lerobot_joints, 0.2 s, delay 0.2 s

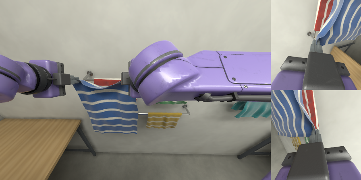R joints 159 37 77 121 -62 -88 25, 431 -52 1403, 87 10 -48, 49 -9 86, 2. L joints 167 56 59 124 -66 -74 -10, 476 163 1398, 85 -16 -50, -49 9 -87, 2. Torso joints 831. Base. Head -10 35. Camera 137 -15 1564, 81 -14 -57, -17 -98 0
{"right_j1.pos": 159.2, "right_j2.pos": 36.8, "right_j3.pos": 76.6, "right_j4.pos": 121.5, "right_j5.pos": -62.3, "right_j6.pos": -87.7, "right_j7.pos": 24.7, "right_grip.pos": 2, "left_j1.pos": 167.2, "left_j2.pos": 56.1, "left_j3.pos": 59.0, "left_j4.pos": 124.3, "left_j5.pos": -66.3, "left_j6.pos": -73.8, "left_j7.pos": -10.4, "left_grip.pos": 2, "t1.pos": 831.2, "forward.pos": 0.0, "left.pos": 0.0, "turn_left.pos": 0.0, "pan.pos": -10.0, "tilt.pos": 35.1}

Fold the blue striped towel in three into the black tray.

{"right_j1.pos": 159.3, "right_j2.pos": 36.8, "right_j3.pos": 76.6, "right_j4.pos": 121.5, "right_j5.pos": -62.3, "right_j6.pos": -87.7, "right_j7.pos": 24.7, "right_grip.pos": 5, "left_j1.pos": 167.2, "left_j2.pos": 56.1, "left_j3.pos": 59.0, "left_j4.pos": 124.3, "left_j5.pos": -66.2, "left_j6.pos": -73.8, "left_j7.pos": -10.4, "left_grip.pos": 3, "t1.pos": 831.2, "forward.pos": 0.0, "left.pos": 0.0, "turn_left.pos": 0.0, "pan.pos": -10.1, "tilt.pos": 35.1}
